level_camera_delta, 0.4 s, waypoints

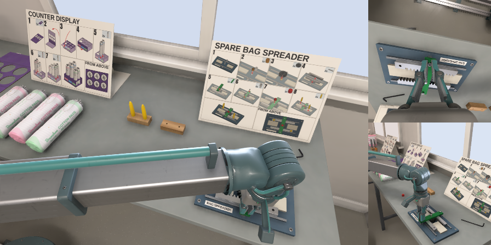R 178 561 192, 0 100 0, -100 0 8, 8. Base. Camera 617, 1 75 66, 100 -2 0

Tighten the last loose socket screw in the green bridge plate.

R500500500500616500492
